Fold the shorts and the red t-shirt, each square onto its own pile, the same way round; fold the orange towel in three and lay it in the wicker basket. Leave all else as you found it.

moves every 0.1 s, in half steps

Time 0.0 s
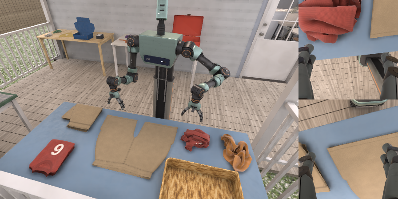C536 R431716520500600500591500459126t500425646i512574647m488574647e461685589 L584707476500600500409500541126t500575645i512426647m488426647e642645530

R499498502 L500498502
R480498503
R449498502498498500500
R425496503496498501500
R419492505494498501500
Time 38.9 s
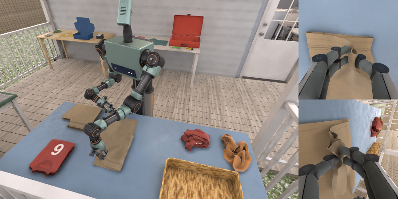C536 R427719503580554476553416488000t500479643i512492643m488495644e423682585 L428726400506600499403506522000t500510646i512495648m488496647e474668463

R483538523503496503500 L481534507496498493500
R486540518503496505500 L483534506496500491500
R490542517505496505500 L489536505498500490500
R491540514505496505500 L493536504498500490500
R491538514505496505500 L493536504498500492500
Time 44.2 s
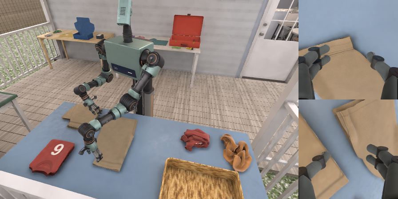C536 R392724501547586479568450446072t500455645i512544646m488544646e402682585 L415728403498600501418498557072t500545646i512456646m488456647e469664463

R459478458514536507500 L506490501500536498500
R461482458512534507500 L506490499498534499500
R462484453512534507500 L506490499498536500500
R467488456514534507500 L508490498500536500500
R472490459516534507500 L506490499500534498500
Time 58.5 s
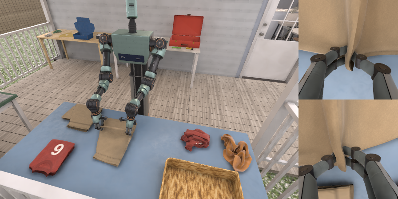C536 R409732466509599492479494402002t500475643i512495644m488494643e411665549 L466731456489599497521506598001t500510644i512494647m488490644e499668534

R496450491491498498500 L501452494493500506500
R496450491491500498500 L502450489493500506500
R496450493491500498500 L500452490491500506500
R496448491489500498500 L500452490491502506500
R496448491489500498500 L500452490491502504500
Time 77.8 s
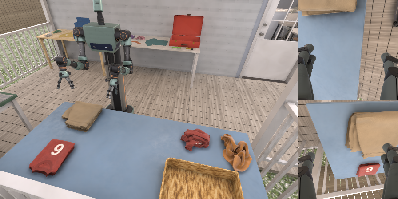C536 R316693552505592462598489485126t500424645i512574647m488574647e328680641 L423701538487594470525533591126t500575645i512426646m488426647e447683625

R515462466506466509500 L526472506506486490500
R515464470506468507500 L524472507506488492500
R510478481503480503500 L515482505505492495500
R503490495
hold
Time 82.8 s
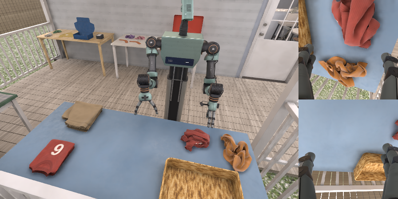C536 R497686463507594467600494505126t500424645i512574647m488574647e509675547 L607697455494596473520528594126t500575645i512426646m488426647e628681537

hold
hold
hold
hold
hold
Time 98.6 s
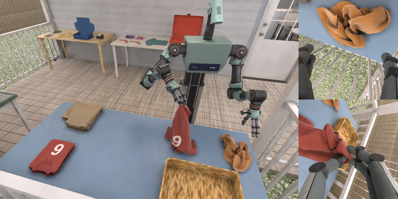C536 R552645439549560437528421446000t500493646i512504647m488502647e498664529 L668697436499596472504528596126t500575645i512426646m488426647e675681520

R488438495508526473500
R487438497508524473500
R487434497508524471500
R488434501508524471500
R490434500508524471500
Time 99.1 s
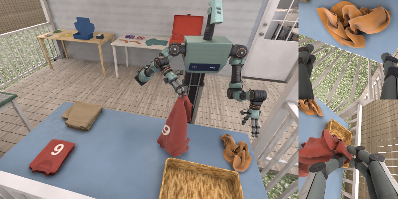C536 R548629437548553431495422437000t500493646i512504647m488502647e489653526 L668697436499596472504528596126t500575645i512426646m488426647e675681520

R490434502508524471500
R490432502507522470500
R489432505507522470500
R489436507506520472500
R495460505504512483500
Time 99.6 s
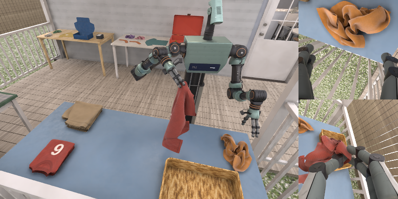C536 R545612437547546425464432436000t500493646i512504647m488502647e482642525 L668696436499596472504528596126t500575645i512426646m488426647e675681520

R499484504
hold
hold
hold
hold
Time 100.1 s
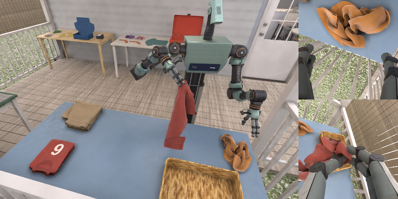C536 R545612437547546425463433436000t500493646i512504647m488502647e481641525 L668697436499596473504528596126t500575645i512426646m488426647e675681520

hold
R503498503
hold
hold
hold
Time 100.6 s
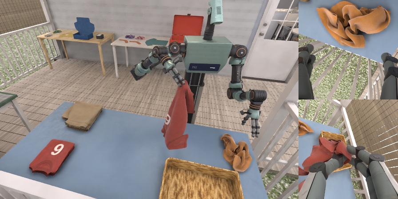C536 R545612437547546425463433436000t500493646i512504647m488502647e482641525 L668697436499596472504528596126t500575645i512426646m488426647e675681520

hold
hold
hold
R501498504
hold
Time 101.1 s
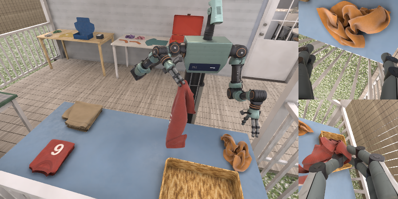C536 R545612438547546425463432436000t500493646i512504647m488502647e481641525 L668697436499596472504528596126t500575645i512426646m488426647e675681520

hold
hold
hold
hold
hold
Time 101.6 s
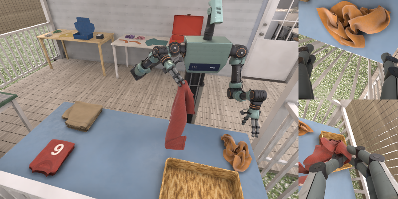C536 R545612438547546425463432436000t500493646i512504647m488502647e481641525 L668697436499596472504528596126t500575645i512426646m488426647e675681520

hold
hold
hold
hold
hold
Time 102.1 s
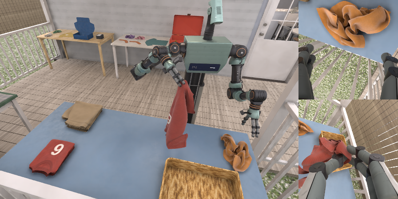C536 R545612438547546425463433436000t500493646i512504647m488502647e481641525 L668696436499596472504528596126t500575645i512426646m488426647e675681520

hold
hold
hold
hold
hold
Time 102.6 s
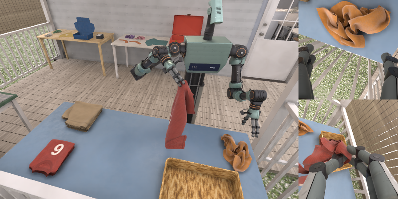C536 R545612438547546425463433436000t500493646i512504647m488502647e481641525 L668696436499596472504528596126t500575645i512426646m488426647e675681520

hold
hold
hold
hold
hold
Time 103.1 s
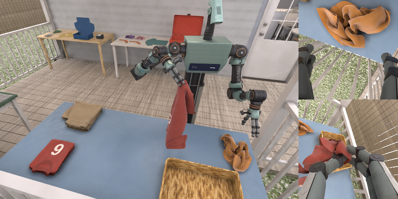C536 R545612438547546425463433436000t500493646i512504647m488502647e481641525 L668696436499596472504528596126t500575645i512426646m488426647e675681520

hold
hold
hold
hold
hold
hold
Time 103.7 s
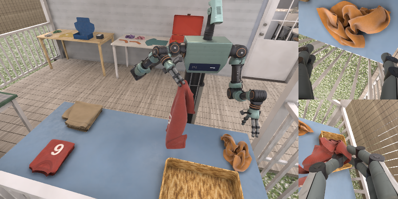C536 R545612438547546425463433436000t500493646i512504647m488502647e481641525 L668696436499596472504528596126t500575645i512426646m488426647e675681520

hold
hold
hold
hold
hold
hold
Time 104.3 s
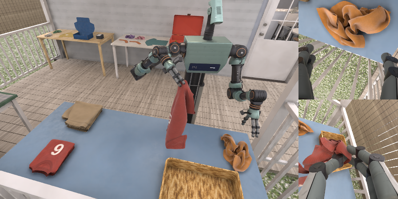C536 R545612438547546425463433436000t500493646i512504647m488502647e481641525 L668696436499596472504528596126t500575645i512426646m488426647e675681520

hold
hold
hold
hold
L498498500500502502500t500499500i500501500m500501500
L483500498499514506500t500490500i500510500m500509500
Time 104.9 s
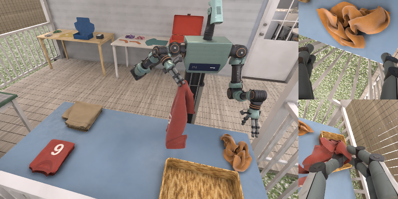C536 R545612438547546425463433436000t500493646i512504647m488502647e481641525 L667696436498596473506527596126t500575645i512427646m488427647e675681520

L466500494497526513500t500488500i500513500m500512500
L457500492495532515500t500488500i500512500m500511500
L455498492495534515500t500492500i500511500m500511500
L453498495496536517500t500493500i500512500m500511500
L453494495494534518500t500494500i500512500m500511500
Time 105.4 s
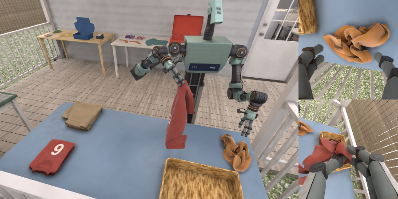C536 R545612438547546425463433436000t500493646i512504647m488502647e481641525 L656697434479594473527532591099t500560646i512444647m488443647e675681519

L454492496492532518500t500494500i500504500m500509500
L454490498492532518500t500494500i500504500m500504500
L454488498491532521500t500493500m500503500
L457486500491532521500t500496501i500508500m500506500
L457482502489530521500t500501500i500502500m500501500
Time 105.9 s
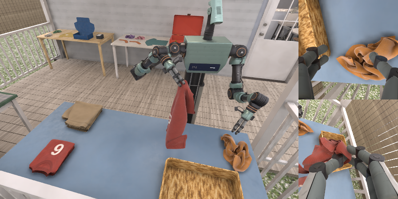C536 R545612438547546425463433436000t500493646i512504647m488502647e481641525 L642694433453585476547546575080t500550646i512454647m488454647e675680517

L457480502489530521500t500500499i500502500m500501500
L457478502487528522500t500485499i500510500m500510500
L460476503487528522500t500497500i500498500m500499500
L460472503487528524500
L462470503485526524500t500506500
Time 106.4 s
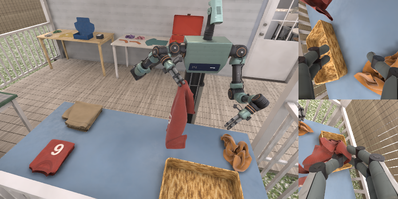C536 R545612438547546425463433436000t500493646i512504647m488502647e481641525 L630687433432571482553564555076t500547646i512454647m488454647e675680516

L464468504483524525500
L466466506483524525500
L468464505484522526500
L470462505482522527500
L473460506482520527500
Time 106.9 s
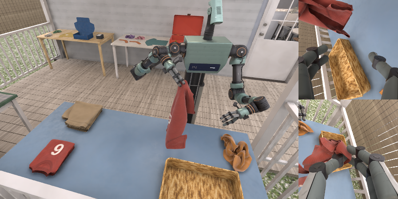C536 R545612438547546425463432436000t500493646i512504647m488502647e481641525 L621678434415551488545583533079t500549646i512453647m488453647e675679514

L475456506482518527500
L479454505482516527500
L481452505480516529500
L483452506480514529500
L487452505480512529500
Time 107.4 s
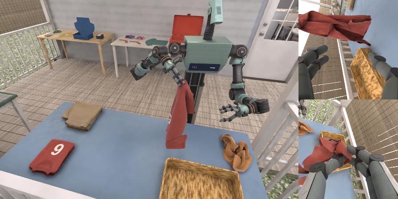C536 R545612438547546425463433436000t500493646i512504647m488502647e481641525 L615666435404527494526596512079t500549646i512453647m488453647e676678513

L491448504481512531500
L494448501480510529500
L496468501488504519500
L499488502
hold
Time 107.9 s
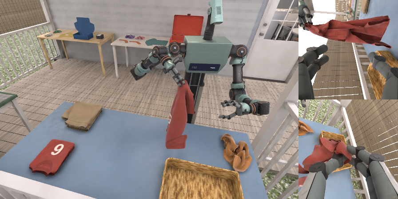C536 R545612438547546425463433436000t500493646i512504647m488502647e481641525 L613657435401510497510600501079t500549646i512453647m488453647e676678512

hold
hold
hold
R509498504 L500498498485506497500t500491500i500508500m500508500
R515498505 L496498493470510497500t500487500i500512500m500511500
R517496504 L495500489463512499500i500512500m500511500
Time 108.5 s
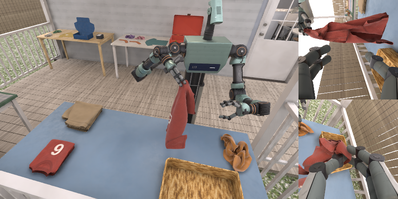C536 R547612438547546425463432436000t500493646i512504647m488502647e483643523 L613657434401511500511599487063t500540646i512460647m488460647e675677509

R517498504 L495500489463512499500t500489500i500512500m500512500
R517498504 L496498491465512498500t500492499i500507499m500507499
R518498506 L494496493465512498500t500498500i500503500m500503500
R518496506 L494498493465512498500t500493499i500505499m500505499
R518496506 L494496493465512500500t500483496i500513498m500513498
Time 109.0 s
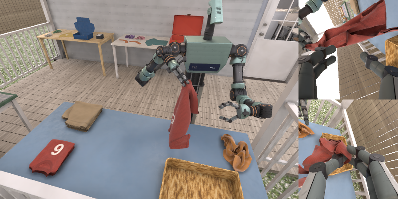C536 R551612438547546425463432436000t500493646i512504647m488502647e491649516 L611657431401514508509589455044t500530645i512470646m488469646e672674503

R517498504 L494496493465514500500t500495499i500504499m500504499
R519498504 L494496493463514500500t500505501i500498501m500498501
R517498504 L495494495466514502500t500510502m500494501
R518498506 L493494497466514502500
R518498506 L493492497466514504500i500498500
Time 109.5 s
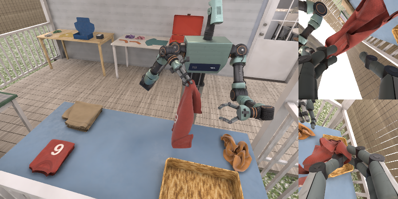C536 R556612439547546425463432436000t500493646i512504647m488502647e499654510 L609657429403516516500570428044t500531645i512471647m488470647e669670497

R517498504 L493494497466514504500
R517498504 L495492497464516504500
R517498504 L493492497464516504500
R517498504 L494492499466516506500
R518496506 L494490499466514506500
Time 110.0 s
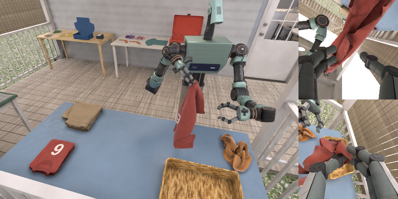C536 R560612439547546425463433436000t500493646i512504647m488502647e509658505 L607655428405517524486544411044t500531645i512470646m488470646e666665492

R518496506 L494490501466514506500
R517496504 L494490501467516508500
R517498504 L495490503469518507500
R517498504 L494488501467518508500
R517498504 L494490501467516510500
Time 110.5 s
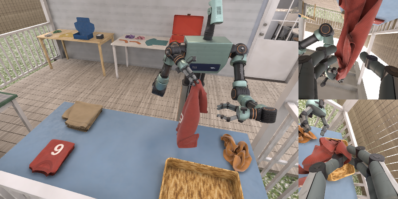C536 R565612439547546425463432436000t500493646i512504647m488502647e521661500 L605653428408520533470514406044t500531645i512470646m488470646e664660487

R515498505 L495490503471516509500
L497492505481510505500
R503498503 L499494504492504502500
R501498504 L501498504
hold
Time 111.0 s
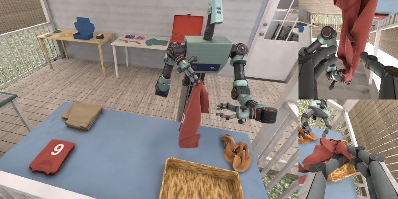C536 R566612440547546425463433436000t500493646i512504647m488502647e527662498 L605652428409520536463503407044t500531645i512470646m488470646e663658485

hold
hold
hold
hold
hold
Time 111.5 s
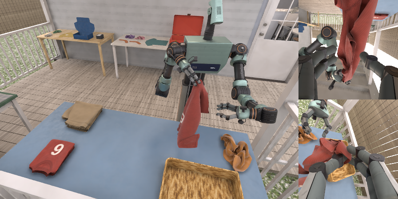C536 R566612440547546425463432436000t500493646i512504647m488502647e527662498 L605652428409520536464503407044t500531645i512470646m488470646e663658485

hold
hold
hold
hold
hold
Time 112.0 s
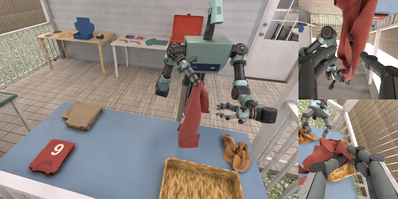C536 R566612440547546425463432436000t500493646i512504647m488502647e527662498 L605652428409520536464503407044t500531645i512470646m488470646e663658485

hold
hold
hold
hold
hold
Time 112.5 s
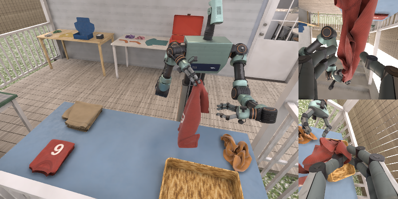C536 R566612440547546425463432436000t500493646i512504647m488502647e527662498 L605652428409520536464503407044t500531645i512470646m488470646e663658485

hold
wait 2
L485502508
L471506515
L463506519
L463506517
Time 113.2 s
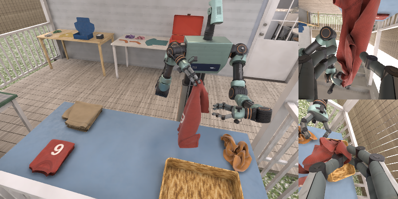C536 R566612440547546425463433436000t500493646i512504647m488502647e527662498 L599653431409520536464503407044t500531645i512470646m488470646e659660487

L463506517
L465508517
L467506516
L469506516
L478502513
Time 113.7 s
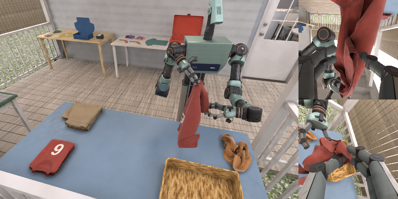C536 R566612440547546425463433436000t500493646i512504647m488502647e527662498 L590656434409520536463503407044t500531645i512470646m488470646e653662490

L493500506
hold
hold
hold
hold
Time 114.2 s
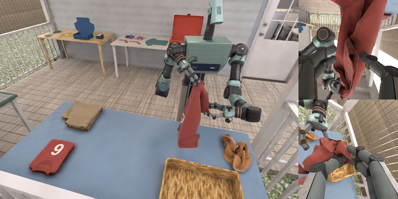C536 R566612440547546425463433436000t500493646i512504647m488502647e527662498 L589656434409520536464503407044t500531645i512470646m488470646e652662490

hold
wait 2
Lt500495500i500505500m500505500
hold
hold
Lt500495500i500505500m500505500
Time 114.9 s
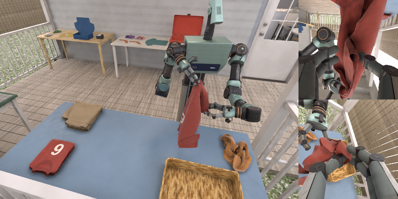C536 R566612440547546425463433436000t500493646i512504647m488502647e527662498 L589656434409520536464503407035t500527645i512474646m488474646e652662490

Lt500495500i500505500m500505500
hold
Lt500495500i500505500m500505500
Lt500495500i500505500m500505500
Lm500505500
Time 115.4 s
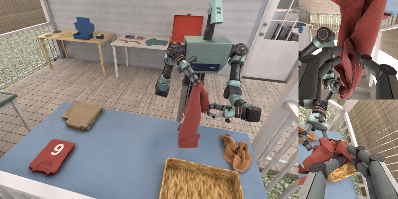C536 R566612440547546425463433436000t500493646i512504647m488502647e527662498 L589656434409520536464503407021t500519645i512481646m488481646e652662490

Lt500496500i500505500m500505500
Lt500496500i500505500m500505500
Lt500496500m500505500
Lt500496500i500505500m500505500
Lt500496500i500505500m500505500
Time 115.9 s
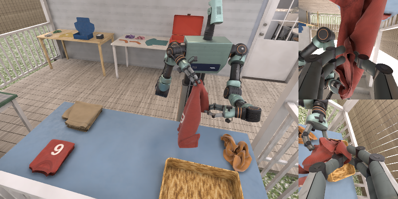C536 R566612440547546425463433436000t500493646i512504647m488502647e527662498 L589656434409520536464503407009t500514645i512487647m488488647e652662490

Lt500496500i500505500m500505500
Lt500496500i500505500m500505500
Lt500496500i500505500m500505500
Lt500496500i500505500m500505500
Lt500495500i500505500m500505500
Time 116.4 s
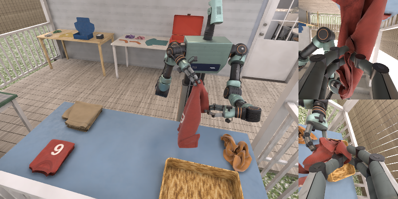C536 R566612440547546425463433436000t500493646i512504647m488502647e527662498 L589656434409520536464503407000t500509646i512493647m488494647e652662490

Lt500495500i500506500m500506500
Lt500494499i500506499m500506499
Lt500490495i500508496m500509496
Lt500477487i500518490m500519490
Lt500467478i500527484m500528484
Lt500465476i500528483m500529482
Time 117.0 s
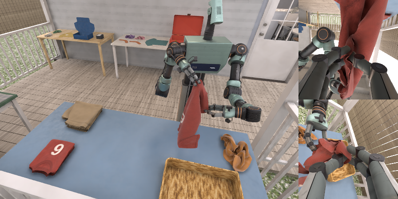C536 R566612440547546425463433436000t500493646i512504647m488502647e527662498 L589656434409520536464503407000t500507646i512496647m488497647e652662490

hold
Lt500467477
hold
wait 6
L506488499511494495500
L511476495524488490500
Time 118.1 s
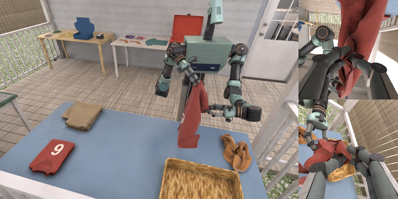C536 R566612440547546425463433436000t500493646i512505647m488502647e527662498 L590654434409521535466509406000t500506646i512496647m488497647e652662490

L515470492530484487500
L515472492530484487500
L515472494532486488500
L515470494533486490500
L513470495533486490500m500527483
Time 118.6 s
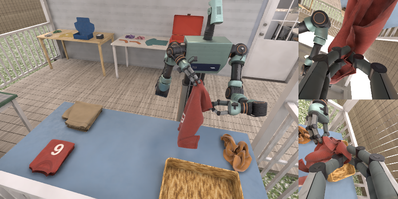C536 R566612440547546425463432436000t500493646i512505647m488502647e527662498 L593647431406521528482539410000t500506645i512496647m488497647e655662489

L512470497531486491500
L514470497531486491500
L514470497533486490500
L514470499533486490500
L512470499533486492500
